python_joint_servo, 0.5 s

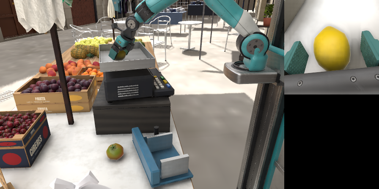R joints 13 38 91 12 19 13, 807 -288 383, 46 -31 -83, -55 -84 0, 94. Torso joints 791. Camera 705 814 653, -1 -91 -42, -100 2 -3
arm.servo_j([0.229, 0.659, 1.590, 0.205, 0.326, 0.227])
arm.gripper.move(0.094)
torso.move(0.791)

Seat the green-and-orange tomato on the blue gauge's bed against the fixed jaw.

arm.servo_j([0.144, 0.530, 1.558, 0.211, 0.482, 0.354])
